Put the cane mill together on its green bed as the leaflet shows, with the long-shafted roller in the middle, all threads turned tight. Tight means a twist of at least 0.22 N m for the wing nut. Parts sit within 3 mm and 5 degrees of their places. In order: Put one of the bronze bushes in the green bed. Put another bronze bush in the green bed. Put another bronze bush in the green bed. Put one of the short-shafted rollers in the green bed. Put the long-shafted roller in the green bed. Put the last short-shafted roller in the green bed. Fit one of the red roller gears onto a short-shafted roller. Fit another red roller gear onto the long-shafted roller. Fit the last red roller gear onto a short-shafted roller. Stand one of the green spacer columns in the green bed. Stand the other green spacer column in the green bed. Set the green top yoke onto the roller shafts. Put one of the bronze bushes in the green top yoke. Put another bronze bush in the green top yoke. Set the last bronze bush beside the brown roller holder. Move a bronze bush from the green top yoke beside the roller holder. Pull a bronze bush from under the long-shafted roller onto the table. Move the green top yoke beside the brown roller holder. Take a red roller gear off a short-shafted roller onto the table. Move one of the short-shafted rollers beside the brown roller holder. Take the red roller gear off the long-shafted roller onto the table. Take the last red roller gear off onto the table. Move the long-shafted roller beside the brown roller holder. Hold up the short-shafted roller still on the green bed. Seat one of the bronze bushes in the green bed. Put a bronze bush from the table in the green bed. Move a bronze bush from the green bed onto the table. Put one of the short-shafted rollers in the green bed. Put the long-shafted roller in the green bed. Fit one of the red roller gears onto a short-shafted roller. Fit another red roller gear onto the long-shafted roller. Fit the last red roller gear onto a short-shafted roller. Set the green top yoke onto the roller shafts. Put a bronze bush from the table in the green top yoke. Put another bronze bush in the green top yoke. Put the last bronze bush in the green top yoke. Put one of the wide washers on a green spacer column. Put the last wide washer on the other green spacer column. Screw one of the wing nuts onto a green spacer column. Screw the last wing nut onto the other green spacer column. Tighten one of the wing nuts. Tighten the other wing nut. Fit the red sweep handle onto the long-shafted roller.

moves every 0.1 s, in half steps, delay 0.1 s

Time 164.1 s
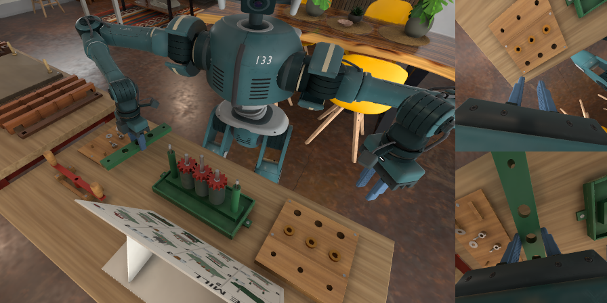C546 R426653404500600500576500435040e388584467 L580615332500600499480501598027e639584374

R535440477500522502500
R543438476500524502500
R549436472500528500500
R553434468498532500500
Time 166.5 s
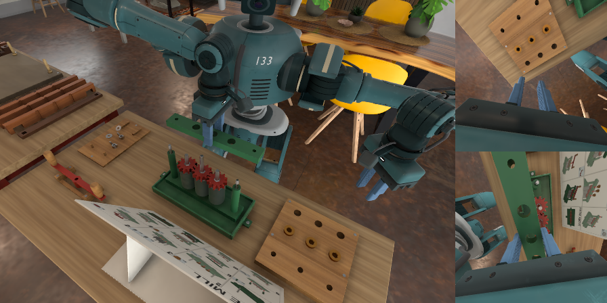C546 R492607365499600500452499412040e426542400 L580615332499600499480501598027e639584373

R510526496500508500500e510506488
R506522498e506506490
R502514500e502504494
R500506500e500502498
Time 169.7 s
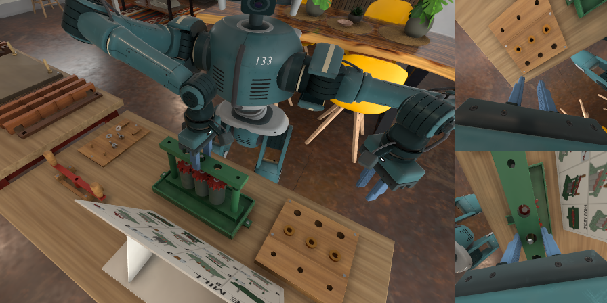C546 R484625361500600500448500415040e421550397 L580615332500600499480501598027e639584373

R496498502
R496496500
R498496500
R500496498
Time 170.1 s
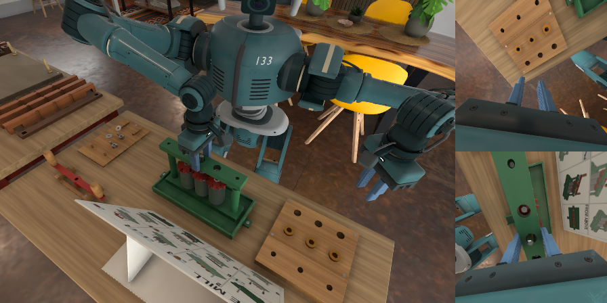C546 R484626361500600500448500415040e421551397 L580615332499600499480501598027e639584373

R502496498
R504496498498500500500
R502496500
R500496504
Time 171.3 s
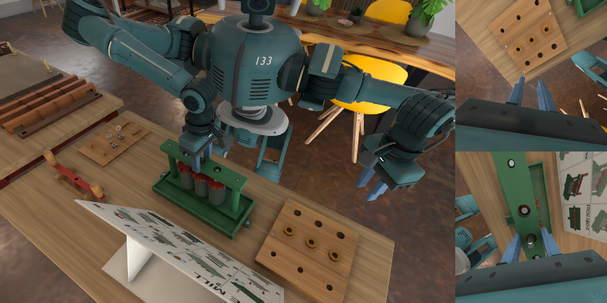C546 R484628361500600499448499415040e422551396 L580615332500600499480501598027e639584373

R498494500
hold
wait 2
R500494502
R500496502
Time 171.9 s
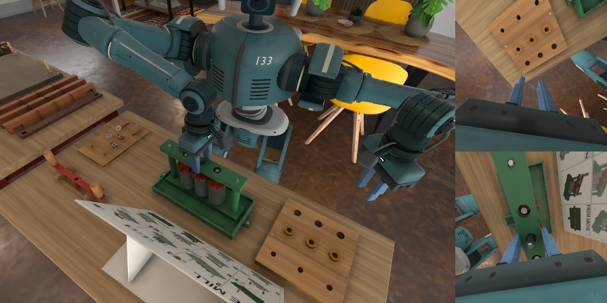C546 R484628361500600499448499415040e421552396 L580615332500600499480501598027e639584373

R500500500
R500502500
R500502500
R502502502
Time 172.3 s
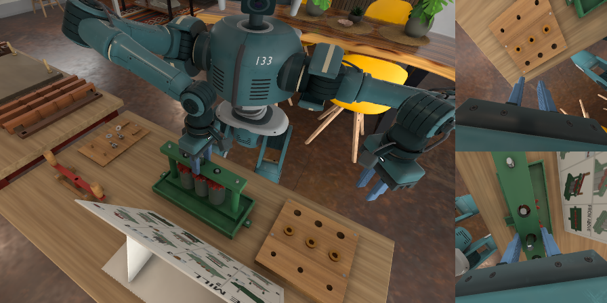C546 R484630361500600499448499415040e421552396 L580615332500600499480501598027e639584373

R502502502
R500502500
hold
hold
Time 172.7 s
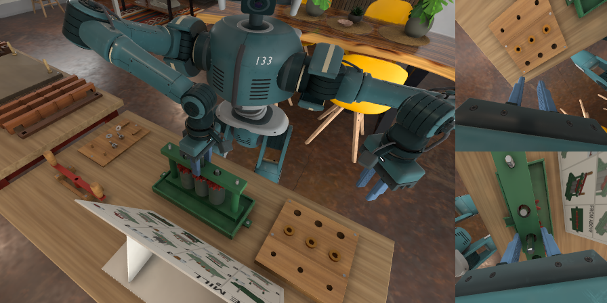C546 R484631361500600499448499415040e421553395 L580615332499600499480501598027e639584373

R500504500500500500511 L498492500500500500517
R500502500 L494484500
R500492500 L484488501
R500474502 L476500501500502500500
R500452502 L468518501
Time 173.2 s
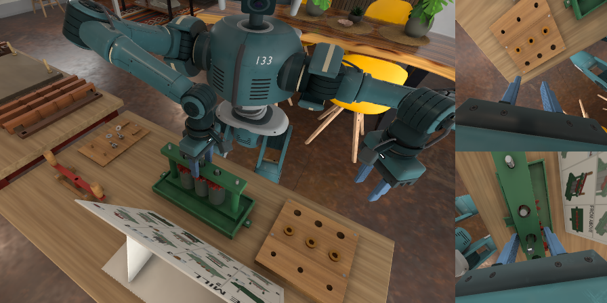C546 R484631361500600499448499415051e421553395 L578613332499600499480501598044e638584371

R500438500e501470520 L460534499500504500500
R496446500 L450552498500504500500
R492460504 L444568498500504500500
R482472511 L442578500500504500500
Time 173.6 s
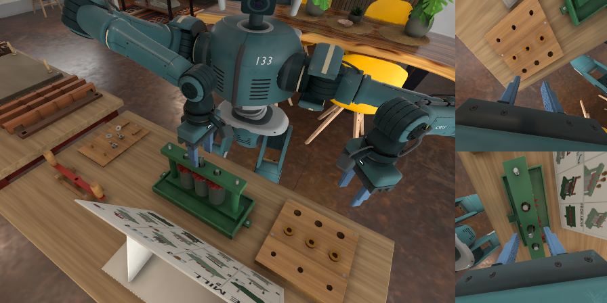C546 R484619362500600499448499415051e421548399 L570620332500600499482501598044e635585366

R471478517 L442582500500504500500
R453484528 L444584500500504500500
R437486538 L446584500
R422488547 L450580500500502500500e463526463
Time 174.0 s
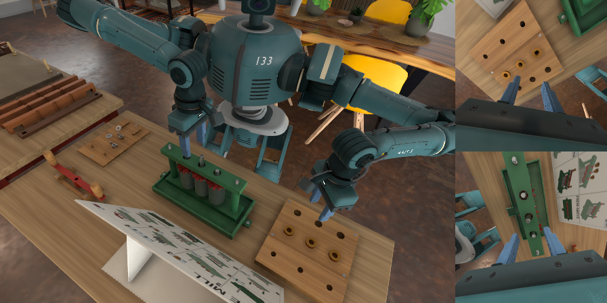C546 R478614365500600499448499415051e415547405 L557638332500600499485501599044e628589357

R414492553 L456570500500504500500e469522469
R408496555 L468554499
R408496555e441528598 L480536501
R410496555e450532602 L490520500
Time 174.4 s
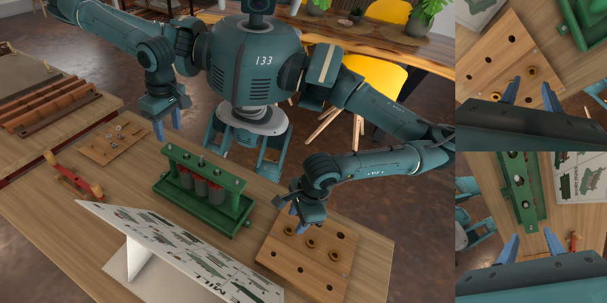C546 R459613376500600499448499415051e401550423 L548653332500600500487500599044e621595350

R408498555e456544604 L496512500
R408500555e464554601 L500506500
R410502553e472558601
R414504551e481558597
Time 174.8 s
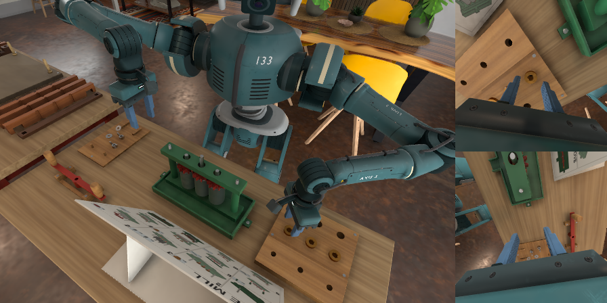C546 R440612388500600499448499415051e391560446 L546656332500600500487500599044e620596349

R420506547
R439508536
R461510523
R478508511
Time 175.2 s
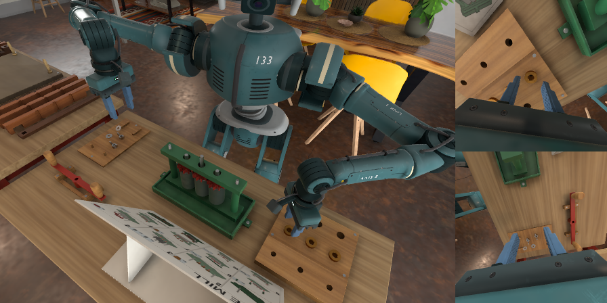C546 R423614398500600499448499415051e388572464 L546656332500600500487500599044e620596349

R490508504
hold
hold
R500500500
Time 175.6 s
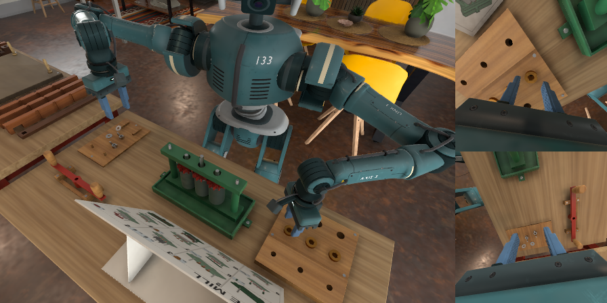C546 R420615400500600499448499415051e388575466 L547656332500600500487500599044e620596349

hold
L498502500
L498512500
L500524500
L500530500
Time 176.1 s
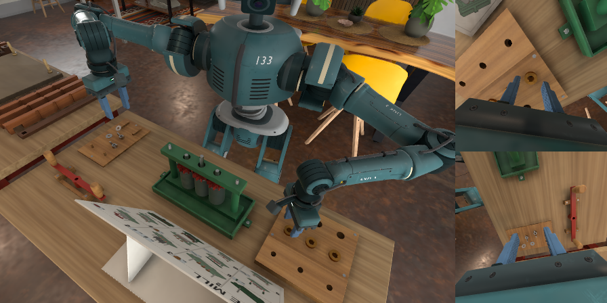C546 R420615400499600499448499415051e388575466 L546658332500600500487500599044e620596349

L500530500498502502500
L500522500
L500512500500500500500
hold
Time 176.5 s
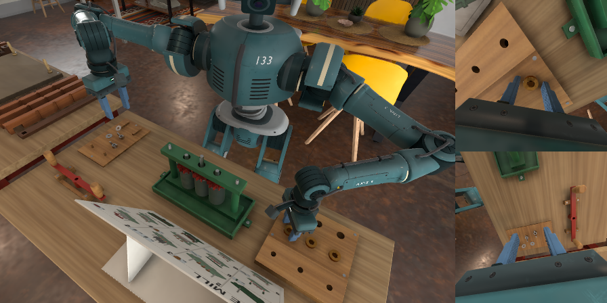C546 R420615400499600499448499415051e388575466 L546663332499600499488501599044e620598349

L500502500
L502500500500500500460
L500500500500500500460
L500500500500500500460
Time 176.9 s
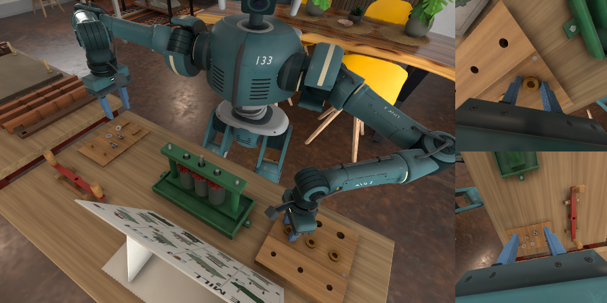C546 R420615400499600499448499415051e388575466 L546664332500600499488501599036e620599349

hold
hold
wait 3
L500486500
L500472500
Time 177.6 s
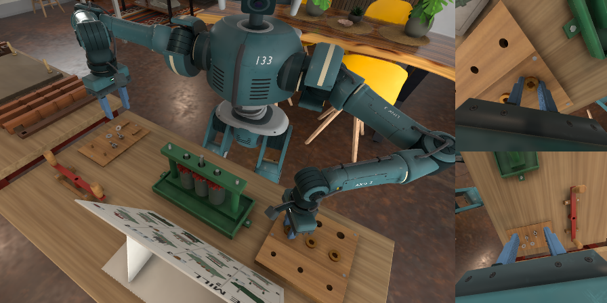C546 R420615400499600499448499415051e388575466 L546664332500600499488501599028e620599349

L498462500
L496456504
L490454510500504500500
L485456519500506500500
